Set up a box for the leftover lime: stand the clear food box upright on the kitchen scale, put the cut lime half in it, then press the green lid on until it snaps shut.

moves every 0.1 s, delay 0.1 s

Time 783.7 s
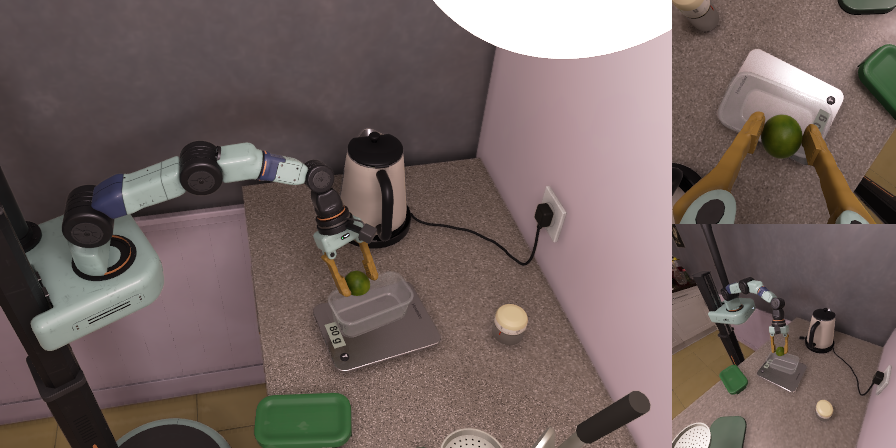C544 R511743459534589469418512444047e441680470

R504500495
R502500498
hold
hold
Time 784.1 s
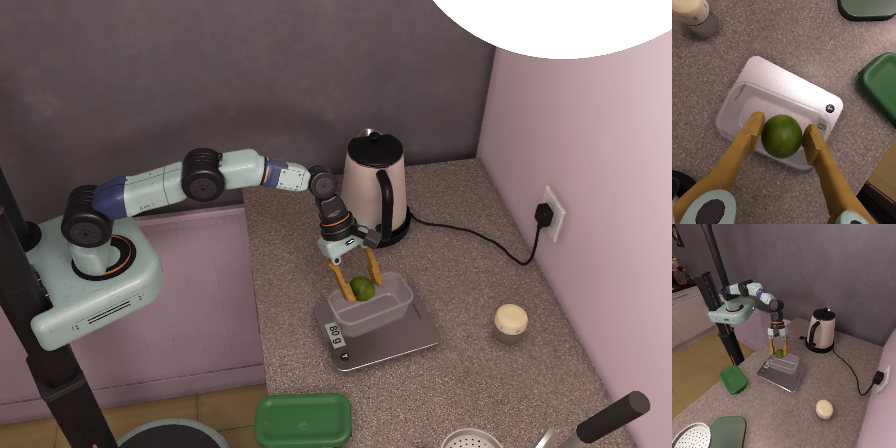C544 R512743457534589469418512444047e442682469

hold
R500503500
R501508500
R502516500
R502523499
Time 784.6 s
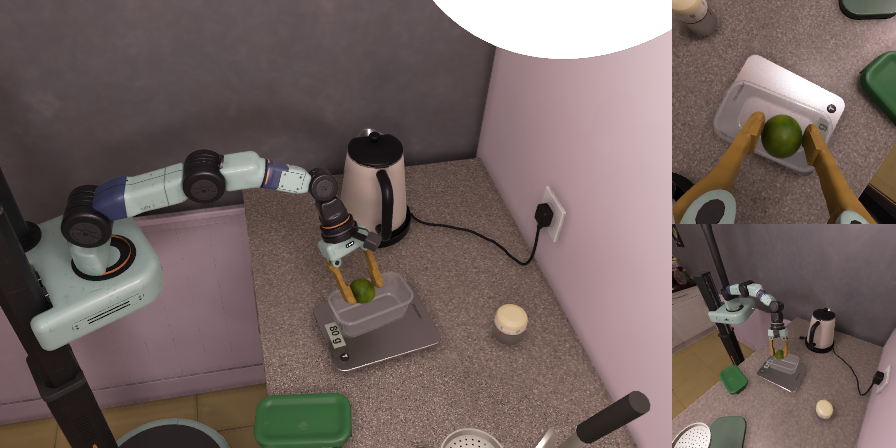C544 R512746457534589469418512444047e442683469

R503526498
R503526498
R502522499
R501516499
